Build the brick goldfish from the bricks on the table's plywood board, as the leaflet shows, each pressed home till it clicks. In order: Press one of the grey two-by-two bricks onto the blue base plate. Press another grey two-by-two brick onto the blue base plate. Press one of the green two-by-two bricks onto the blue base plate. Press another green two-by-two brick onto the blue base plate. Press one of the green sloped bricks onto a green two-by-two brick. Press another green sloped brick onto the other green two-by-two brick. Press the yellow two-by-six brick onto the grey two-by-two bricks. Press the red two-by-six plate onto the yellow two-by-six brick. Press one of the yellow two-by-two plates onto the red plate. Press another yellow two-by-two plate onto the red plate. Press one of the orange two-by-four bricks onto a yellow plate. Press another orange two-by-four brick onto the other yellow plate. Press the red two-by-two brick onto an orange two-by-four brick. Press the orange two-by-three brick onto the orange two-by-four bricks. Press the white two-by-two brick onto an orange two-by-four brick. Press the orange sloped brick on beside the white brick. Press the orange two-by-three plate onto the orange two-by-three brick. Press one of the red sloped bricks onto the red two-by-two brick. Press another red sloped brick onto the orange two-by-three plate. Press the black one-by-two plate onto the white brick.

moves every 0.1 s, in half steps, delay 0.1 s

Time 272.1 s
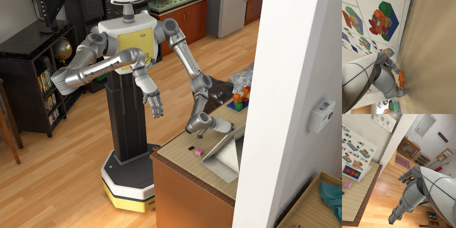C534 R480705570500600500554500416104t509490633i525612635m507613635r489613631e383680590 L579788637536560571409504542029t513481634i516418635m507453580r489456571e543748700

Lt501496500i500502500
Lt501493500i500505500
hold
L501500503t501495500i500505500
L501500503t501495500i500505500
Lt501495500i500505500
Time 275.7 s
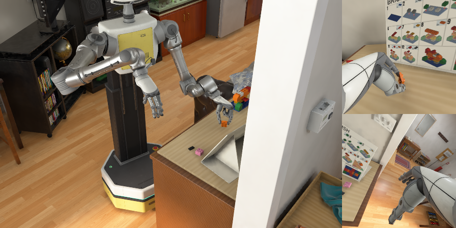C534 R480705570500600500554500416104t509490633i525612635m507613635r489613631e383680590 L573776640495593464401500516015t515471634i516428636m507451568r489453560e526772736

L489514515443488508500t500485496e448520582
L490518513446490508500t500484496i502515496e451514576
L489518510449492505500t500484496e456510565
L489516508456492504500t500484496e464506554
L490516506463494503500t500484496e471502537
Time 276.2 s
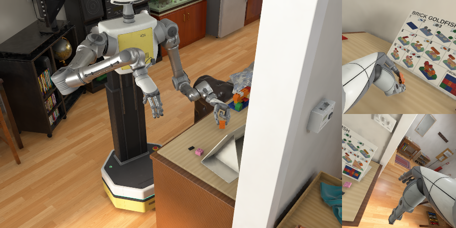C534 R480705570500600500554500416104t509490633i525612635m507613635r489613631e384680590 L570778642495559419400498505015t515471634i517429635m507451568r489453560e513778758

L492514503471496502500t500484496e476500524
L493512501479496501500t500484496e481502511
L495508502487498500500t500484496e489502506
L496508503t499489497i501511497e498500504
L499506502t499492498i501507498r500501501e507498503
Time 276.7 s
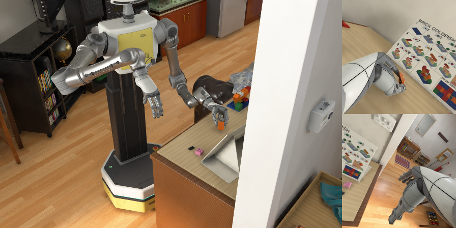C534 R480705570500600500554500416104t509490633i525612635m507613635r489613631e384680590 L569780642497541409400498502015t515471634i517429635m507451568r489453560e508778765

Lt499492498m500500501e509498500
Lt499492498m500501502r500501502
Lt499492498
Lt499492498
Lt499492498m500500501
L499502502t499492499
L499508502t499492499
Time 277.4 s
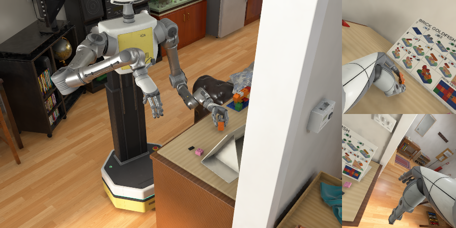C534 R480705570500600500554500416104t509490633i525612635m507613635r489613631e384680590 L569781642497541409400498502015t515472634i517428635m507452570r489454562e508778766

L499508502t499492498
L499506502t499491498
Lt499492498
Lt499492499
L501498503t499493499i500506499m500500501r500501501
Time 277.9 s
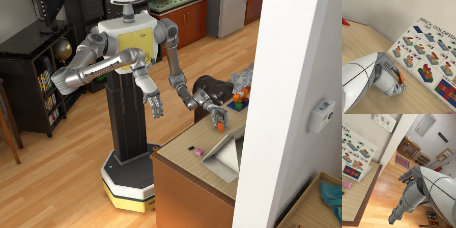C534 R480705570500600500554500416104t509490633i525612635m507613635r489613631e384680590 L569783642497541409400498502015t515472634i517428635m507452570r489454562e507778766

Lt499495499i500504499
Lt500498500i500502500r500499500
Lt500500499i501500500m500500499r500499499
Lt500501500
Li500499500
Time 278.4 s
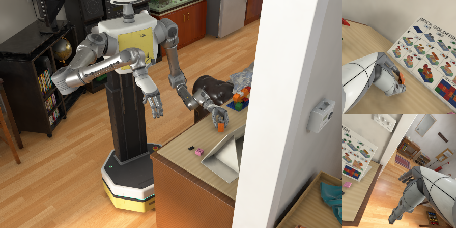C534 R480705570500600500554500416104t509490633i525612635m507613635r489613631e384680590 L569783642497541409400498502016t515473635i517427636m507452571r489454562e507778766

Lt500501500
Lt500502500i500498500
hold
Lm500500503r500501503
Lm500500506r500501505
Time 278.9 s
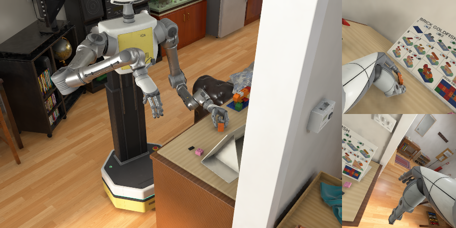C534 R480705570500600500554500416104t509490633i525612635m507613635r489613631e384680590 L569783642497541409400498502020t514475635i517425636m507452570r489454562e507778766

Li499499500m500500507r500501506
Lt499503500i499496500m499500506r500501505
Lt499505500i499494500m499500502r500501504
Lm500500502
Lm500500502
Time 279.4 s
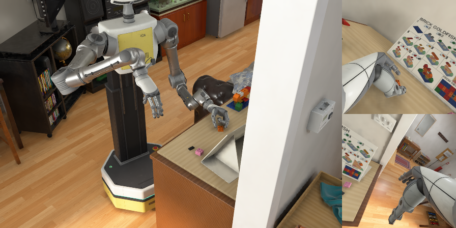C534 R480705570500600500554500416104t509490633i525612635m507613635r489613631e384680590 L569783642497541409400498502023t514477635i516422636m507453578r489456569e507778766

hold
hold
hold
hold
Li500499500
L499496502
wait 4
L499488502
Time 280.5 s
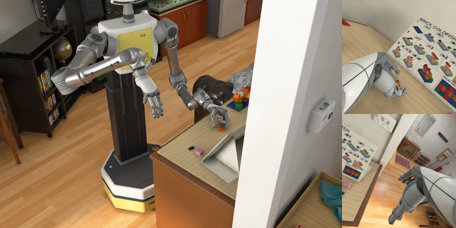C534 R480705570500600500554500416104t509490633i525612635m507613635r489613631e384680590 L569783642497541409400498502029t513480635i516418636m507453580r489456571e507778766

L499476502
L499466502
L501462503e524496500
L501468503e522496499
L499478502e514498498
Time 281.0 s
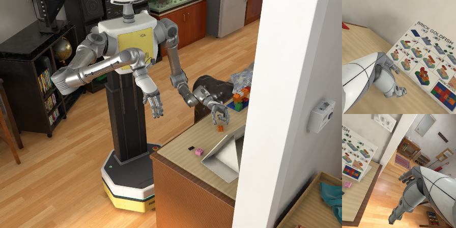C534 R480705570500600500554500416104t509490633i525612635m507613635r489613631e384680590 L569776642497541409400498502029t513480635i516418636m507453580r489456571e510777766

L499488502e508500497
Le504500497
hold
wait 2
Lt499504500i500496501
Lt498512501i500486501
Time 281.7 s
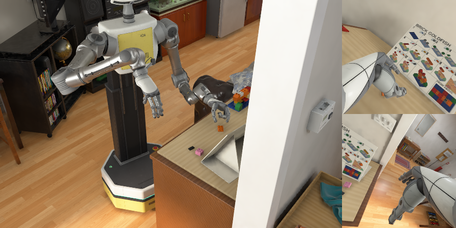C534 R480705570500600500554500416104t509490633i525612635m507613635r489613631e384680590 L569774642497541409400498502029t513480635i516418636m507453580r489456571e512777766

Lt496522500i500480500
Lt496523498i500479498
Lt497517497i500484497
hold
hold
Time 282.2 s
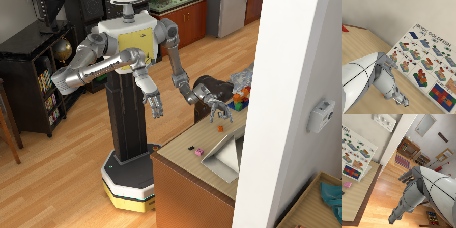C534 R480705570500600500554500416104t509490633i525612635m507613635r489613631e384680590 L569774642497541409400498502068t509506634i516391635m507453580r489456571e512777766

hold
hold
L499494502500502500500t500498501i500503501
L500492500503506499500t501493501i500509502
L501492498509512500500t502489501i501512502
L499492497513518500500t502489500i500512500
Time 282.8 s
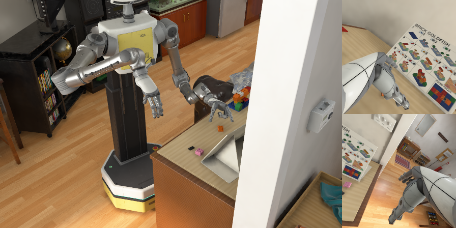C534 R480705570500600500554500416104t509490633i525612635m507613635r489613631e384680590 L569773642495542409400498504069t509507634i516392635m507453580r489456571e514776767

L500492496519526498500t501491500i500510498
L499492493524534496500t502491497i500509495
L499490493528542491500t502490493i500509492e650420515
L499492493532548489500t503490490i500509490
L500492496534552485500t502495494i500504495
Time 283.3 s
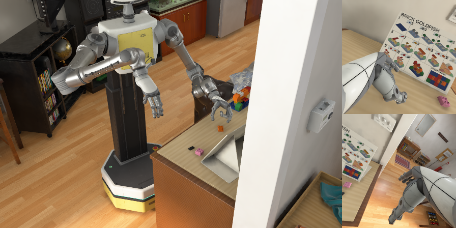C534 R481705570500600500554500416104t509490633i525612635m507613635r489613631e384680590 L567772640475559423405499530041t512489631i516411630m507453580r489456571e542764771

L501494498533554482500t501496496i500503497
L504496502532554480500i500501500
L504496502529552476500t500498502i501504499m500500499
L504494502526552473500t500501501i500501499m500501500
L501494503523554471500t500499499i500499500
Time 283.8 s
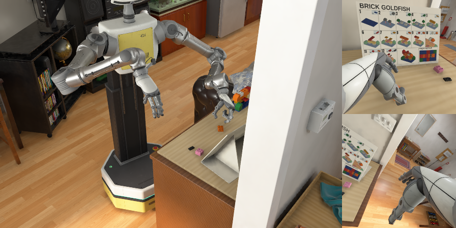C534 R481705570500600500554500416104t509490633i525612635m507613635r489613631e383680590 L567773640460582460429499571031t514482624i517418624m507453580r489456571e574735768

L500496504522554468500i499499500m500500501
L500498504518552466500t501499498
L498496504513552464500
L496496503510552465500
L494496504506548468500
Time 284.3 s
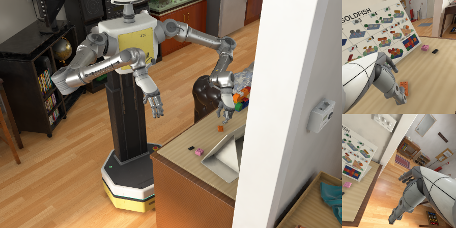C534 R481705570500600500554500416104t509490633i525612635m507613635r489613631e383680590 L568774642477597493471500596030t514481623i516418624m507453580r489456571e585715758

L496498505503542470500
L496504505501530478500
L495510502500518487500
L496516500500510496500
L497516501
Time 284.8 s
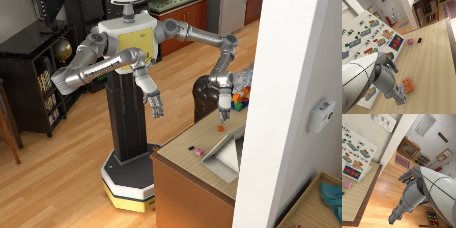C534 R481705570500600500554500416104t509490633i525612635m507613635r489613631e383680590 L568775643500600500504500600030t514481622i516418624m507453581r489456571e587709754

L499510502500500500500
L499504502
hold
hold
hold
hold
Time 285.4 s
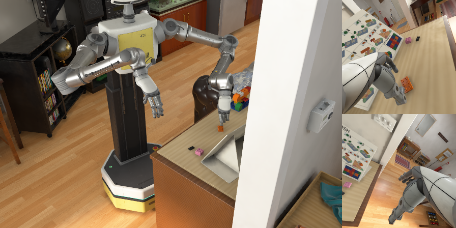C534 R481705570500600500554500416104t509490633i525612635m507613635r489613631e383680590 L568778643500600500506500600030t514481622i516418624m507453581r489456571e587711754

hold
L496498503
hold
L497498501
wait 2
L501510503
L503522504500498500500
L504532502
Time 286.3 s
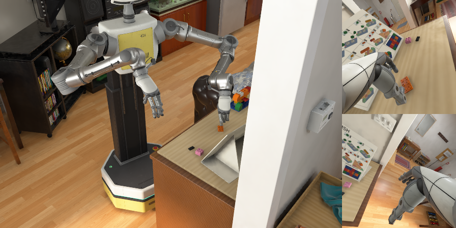C534 R481705570500600500554500416104t509490633i525612635m507613635r489613631e383680590 L568779643500600500506500600030t514481622i516418624m507453581r489456571e587711754

L502534501e494518493
L499530502498500499500e494516493
L499522502
L497514501
L497508501
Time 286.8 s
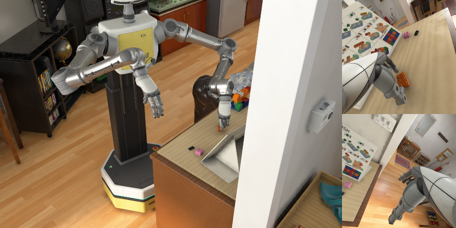C534 R481705570500600500554500416104t509490633i525612635m507613635r489613631e383680590 L569787643500600500505500600030t514481622i516418624m507453581r489456571e585716753

hold
hold
Lt500499500i500501500
Lt501496500i501504500
hold
Li501505500
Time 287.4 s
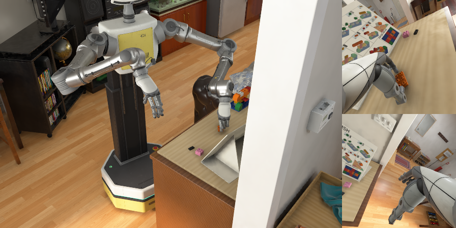C534 R481705570500600500554500416104t509490633i525612635m507613635r489613631e383680590 L569788643500600500505500600026t515479622i517420624m507453581r489456571e585716753

Li500506500
Lt500499500i500505500
Lt501496500i501505500
Lt500497499i500503499m500500499
Lt501495499i501505498m500500497r500500498
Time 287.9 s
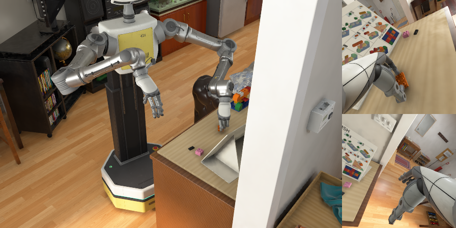C534 R481705570500600500554500416104t509490633i525612635m507613635r489613631e383680590 L569788643500600500505500600020t515476623i518427624m507453580r489456571e585716753

Lt500495499i500505498m500500496r500500497
Lt500494499i501506498m500500496r500500497
Lt500497500i500503500m500500497r500500497
Lm500500497r500500497
Lm500500497r500499497
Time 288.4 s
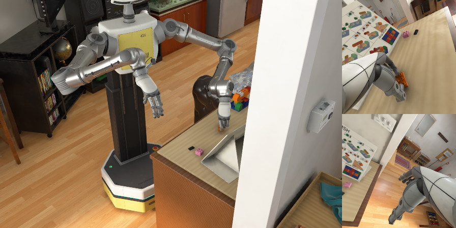C534 R481705570500600500554500416104t509490633i525612635m507613635r489613631e383680590 L569788643500600500505500600018t516475622i518429623m507453575r489456567e585716753

hold
L499498502
L499492502
L499482502t501495499i501504499
L500464504500504500500
L506450510500510500500
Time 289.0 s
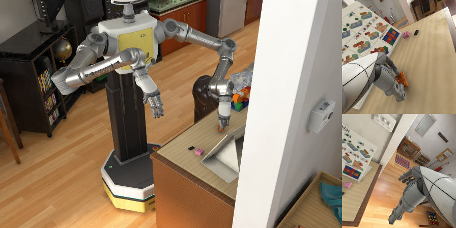C534 R481705570500600500554500416104t509490633i525612635m507613635r489613631e383680590 L569787643500600500505500600017t516474622i518429624m507453572r489455564e585715754

L523440526500516500500
L536436546500522500500t500495499i500506498m500499499r500500499
L546438572502526501500t501494498i501507497m500499498r500499498
L549442594501530503500t500493498m500499497r500499498
L546448608501530503500t500492498i501508497r500499498
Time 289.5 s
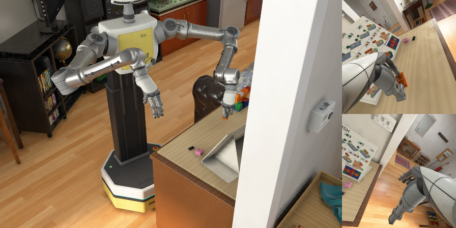C534 R481705570500600500554500416104t509490633i525612635m507613635r489613631e383680590 L577772653501600500522500598018t516474622i518429624m507452571r489455563e590695762

L544452614501530503500t501491498m500500498r500499498
L544456618502530501500t501491498i502509496
L546462619504530502500t501491498
L550468619503530504500t501491498
L555474614503528504500
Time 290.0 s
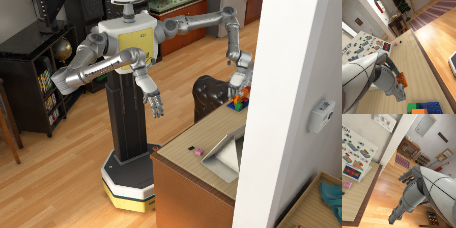C534 R481704571500600500554500416104t509490633i525612635m507613635r489613631e383680590 L590760683500600500548500588018t516474622i518429624m507452568r489453561e585673782

L563482601504526502500
L566494584504524502500
L552512558501516503500
L535526534502508501500
L516528517
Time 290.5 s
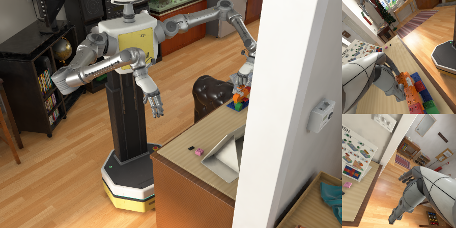C534 R481704571500600500554500416104t509490633i525612635m507613635r489613631e383680590 L605757707499600499566501575018t516475622i518429624m507452568r489453561e582668789

L504520506t501492498i501507497m500499499
L497510501t500495499i500505498
L496504500i500504499m500500502r500501501
Lm500501503r500501502
Lm500501503r500501503
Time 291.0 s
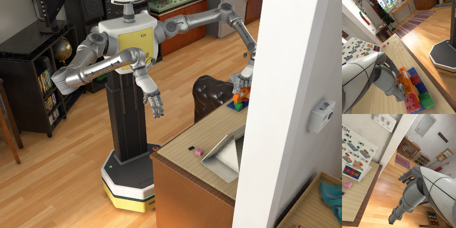C534 R481705570500600500554500416104t509490633i525612635m507613635r489613631e383680590 L608762709499600501566500575018t516475622i518429624m507451568r489454561e583671788

Lm500501502
hold
hold
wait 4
L496500503498502499500
L496504503496502500500
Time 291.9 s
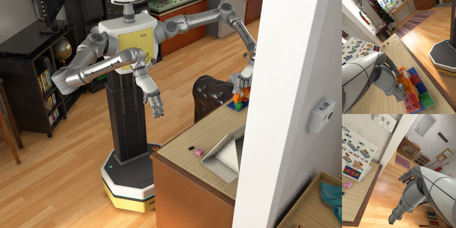C534 R481705571500600500554500416104t509490633i525612635m507613635r489613631e383680590 L608763709499600501566500575017t516474622i518429624m507453572r489455564e583671788

L496506503
L496504500
L496504500
L497504501
L497504501
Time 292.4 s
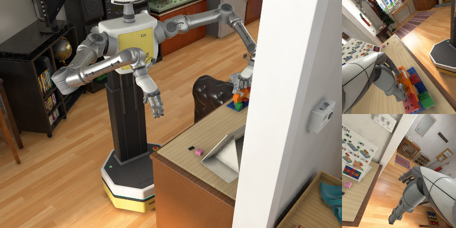C534 R481705571500600500554500416104t509490633i525612635m507613635r489613631e383680590 L608764710499600499567502574017t516474622i518429624m507453572r489455564e583672788

L497508501i501505498
L497512501
L497516501t500494499i501506498m500500499r500500499
L497522501t501493499i501507498m500499498r500500498e506510487
L497522501t501492499r500499498e505510489
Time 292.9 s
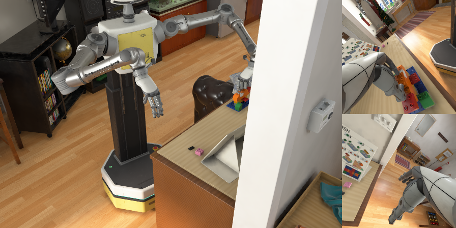C534 R480704571500600500554500416104t509490633i525612635m507613635r489613631e384680590 L608766710499600499567502574018t516475622i518429623m507453571r489455563e583673787

L497522501t501491499i501508498m500499498r500499498
Lt501490499
L498520504t501490500m500500498
Lt501490500
hold
L497524501
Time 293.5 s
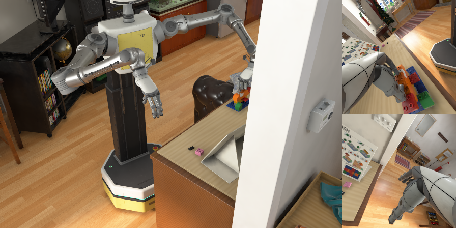C534 R480705570500600500554500416104t509490633i525612635m507613635r489613631e384680590 L608766709499600499567501574019t515476621i518429622m507452568r489454561e584673787

L496526500
L497530501
L497532501
hold
hold
hold
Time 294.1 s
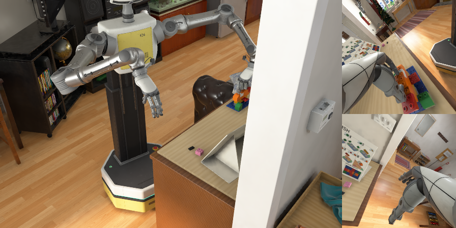C534 R480705570500600500554500416104t509490633i525612635m507613635r489613631e384680590 L608767709500600499566501575020t515477620i518429621m507452568r489454561e584673786

L496514503
L497500501t501493500i501505500
L497498501t500498499i500502499
L496498500t500500499i500501499
L495494502i500501499
L495490502t500501499i500500499
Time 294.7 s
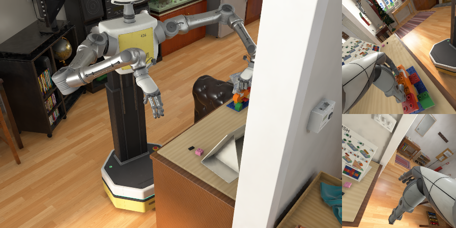C534 R481705570500600500554500416104t509490633i525612635m507613635r489613631e384680590 L608766709499600499567501574020t515476621i518429622m507452568r489454561e584673787

L497486501i500499499
L497480501t500503500i500497500
L496464498500496500500t499505502i499491501m500501505r500502504
L495452491500490500500t499504502i498491502m500502508r500501506
L497456474501476498500t500501501m500501509r500501506
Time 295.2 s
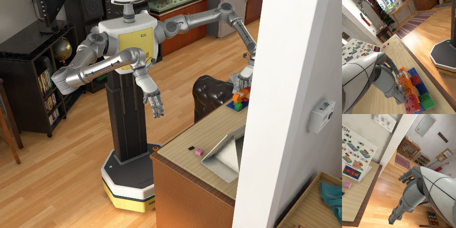C534 R481704570500600500554500416104t509490633i525612635m507613635r489613631e383680590 L607763709499600499567502574023t515478620i518427621m507452568r489454561e583670788

L500466458501460498500i499497501m500500507r500501506
L513476458500448500500
L529482467500440500500m500500502r500501503
L538484480501436498500m500500501
L537486487501438498500m500500501
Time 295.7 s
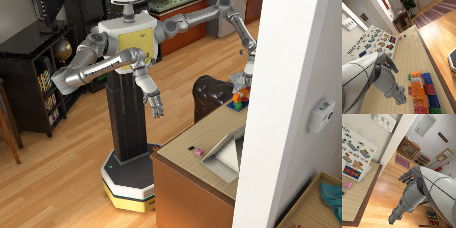C534 R481705570500600500554500416104t509490633i525612635m507613635r489613631e383680590 L610754701499600500538500592028t515480622i516419623m507453579r489456570e581665790

L524484482499448497500
L507484475499458497500
L496488476499472497500
L491492481499486497500
L494496490498494499500
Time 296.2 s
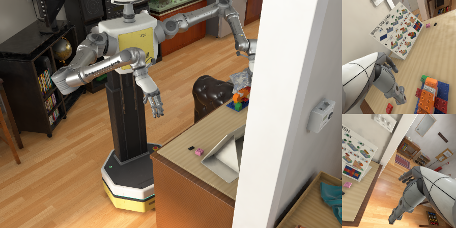C534 R481704571500600500554500416104t509490633i525612635m507613635r489613631e383680590 L616750694499600501489499599028t515480622i516419623m507453580r489457571e580662791

hold
hold
hold
Li500499500
Lt499502504i500496505m500500505
Lt497510510i502486511m499498522
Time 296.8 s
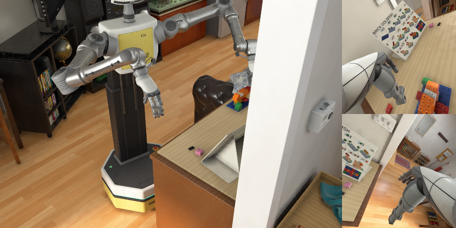C534 R481704571500600500554500416104t509490633i525612635m507613635r489613631e383680590 L616750693500600500487500599028t515480622i516418623m507453580r489457571e580663791

Lt496521512i506477511m498476544
Lt496524507i507477505m500442546
L497496501t497518501i506489501m501441529
Li504496500
Li502497500m501485500
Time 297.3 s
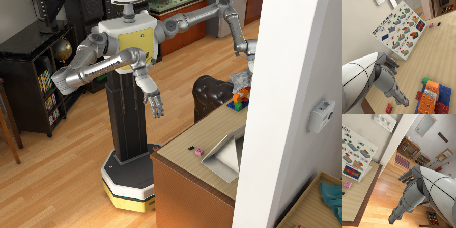C534 R481705571500600500554500416104t509490633i525612635m507613635r489613631e383680590 L616750693500600500487500599094t509506634i523390635m506402635r489457571e580663791

hold
L497498501t500498500i500502500m500502499
L499500502501496498500t501494500i500505500m500507500
L504500502500492500500t501492500i500507499m500510500
L509500504500484500500t501491500i501505498m500510500
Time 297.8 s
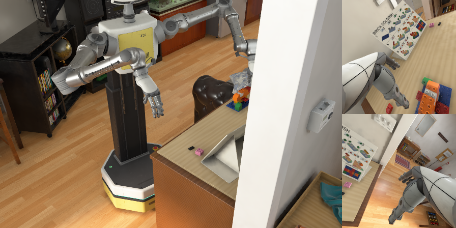C534 R481705570500600500554500416104t509490633i525612635m507613635r489613631e383680590 L616750693500600501485499599097t509506634i525394637m507392635r489457571e580663791

L514502504502474501500t502490500i501504498m500510500
L518504504500464500500t502490500i500505499m500510500
L524506505501456498500t502489500i500507500m500511500
L532508508501448498500t502490500i500509500m500511500
L535510510500440500500t502490500i500510500m500505500
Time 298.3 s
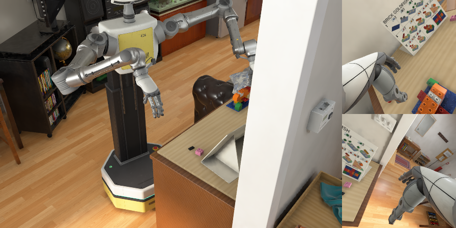C534 R481705571500600500554500416104t509490633i525612635m507613635r489613631e383680590 L621751694499600501463498593071t512492634i526403635m507407635r489457571e580664791

L540512510500436500500t500497500i500511500m500505500
L540510508501434498500t500497500i500505500e515530478
L540510510503434499500t500501500i500500501m501500500
L540510508503434499500t500495500i500501500m500501500r500500499
L538512509502434501500t500500501r500500501
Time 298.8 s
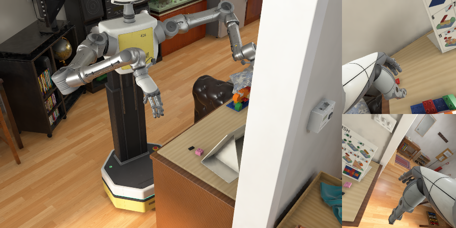C534 R481705571500600500554500416104t509490633i525612635m507613635r489613631e384680590 L633754696497600501415497552050t513483634i526415635m507417635r489457571e583670788

L540510510500434500500t500499500i500501499m500501500
L540508510503434499500t500495500i500503500m500503500r500500499
L539510512503434499500t500499500i500501500m500500501r500500499
L540512510502434501500t500501500m500499500r499500500
L540512510502434501500m500499500r500500501
